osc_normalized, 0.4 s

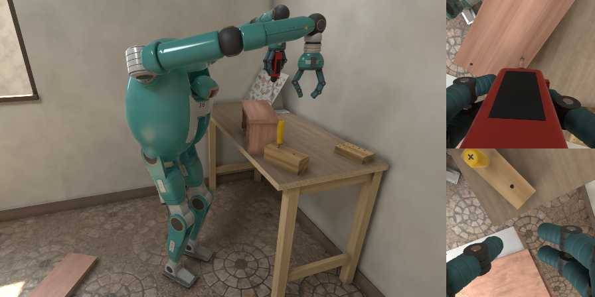R 564 39 1095, 2 1 -100, 93 37 2, 30, tips 0 -24 146, 12 23 147, -12 23 147. L 372 253 1139, -2 -3 -100, 51 86 -4, 35, tips 0 25 144, 12 -27 146, -12 -26 146. Base. Camera 729 -1020 1325, -40 82 -41, 90 44 1

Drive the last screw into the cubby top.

[0.000, 0.000, 0.000, 0.000, 0.000, 0.000, 0.51, 0.000, 0.000, 0.000, 0.000, 0.000, 0.000, 0.000, 0.000, 0.000, -0.125, -0.517, -0.024, 0.002, -0.005, -0.471, 0.69, 0.000, 0.000, 0.000, 0.000, 0.000, 0.000, 0.000, 0.000, 0.000, 0.000, 0.000, 0.000]
